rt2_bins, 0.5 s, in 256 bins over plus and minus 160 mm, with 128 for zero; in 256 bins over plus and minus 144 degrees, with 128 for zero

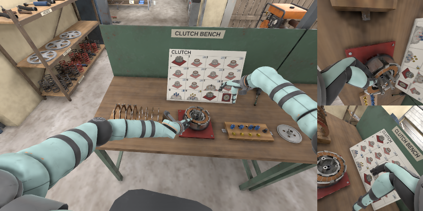R 642 -233 217, 0 0 -100, 83 56 0, 81, tips 13 -10 103, 18 89 104, 3 90 105. L 543 -75 94, 74 -67 1, -1 0 100, 0, tips 14 -34 104, 14 -44 105, 6 -38 52. Base. Head 11 47. Camera 74 13 704, 66 13 -74, 19 -98 0

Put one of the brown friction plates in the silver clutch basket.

0 128 128 128 128 128 128 0 128 128 128 128 128 128 128 128 128 128 128 116 128 128 128 255 127 131 129 128 124 129 128 129 130 128 128 128 128 128
